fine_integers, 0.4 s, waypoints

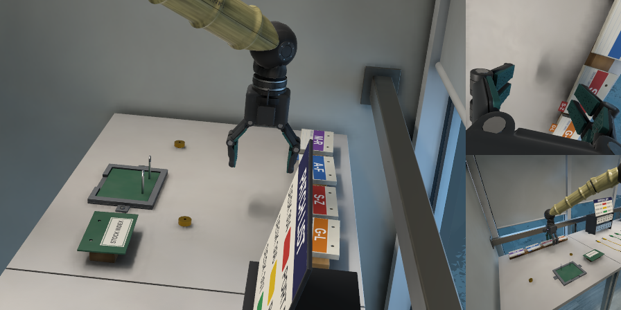R 802 -161 101, -1 -1 -100, 100 -10 -1, 98. Base. Camera 699 -1526 698, 3 92 -39, 100 -1 6
80187,-16140,10133,-23249,-21106,245,9755,0,0,0

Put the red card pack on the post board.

91176,-18821,7917,-23214,-21259,213,9394,24,0,2
